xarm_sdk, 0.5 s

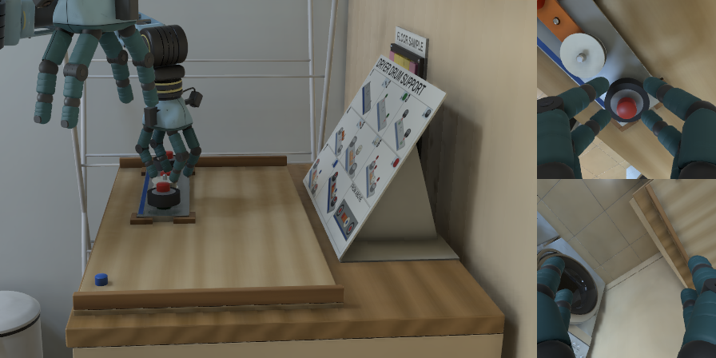R 570 -20 305, 0 0 -100, 0 100 0, 112, tips 19 -66 131, 19 66 131, -19 66 131, -19 -66 131. L 331 418 85, 0 6 -100, 100 -8 0, 31, tips 19 23 131, 19 -24 131, -19 -24 131, -19 24 131. Base. Camera 1146 -657 473, -47 83 -29, 87 50 1
right.set_servo_cartesian([569.7, -19.6, 304.6, -179.9, -0.1, 179.9])
right.set_gripper_position(850)
right.move_thumb(18.6, -65.9, 131.1)
right.move_index(18.6, 65.7, 131.2)
right.move_middle(-18.6, 65.7, 131.2)
right.move_ring(-18.6, -65.7, 131.2)
left.set_servo_cartesian([331.5, 418.0, 85.3, -179.9, -3.2, 85.1])
left.set_gripper_position(235)
left.move_thumb(18.9, 23.2, 131.4)
left.move_index(18.6, -23.9, 131.1)
left.move_middle(-18.6, -23.8, 131.0)
left.move_ring(-18.6, 23.5, 130.8)
base.move(0.0, 0.0, 0.0)

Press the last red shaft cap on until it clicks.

right.set_servo_cartesian([569.8, -19.7, 304.5, -179.8, -0.1, 179.9])
left.set_servo_cartesian([331.4, 417.9, 85.2, -179.9, -3.2, 85.1])
left.set_gripper_position(79)
left.move_thumb(19.0, 11.2, 131.4)
left.move_index(18.6, -14.2, 131.1)
left.move_middle(-18.6, -15.2, 131.0)
left.move_ring(-18.6, 16.6, 130.7)
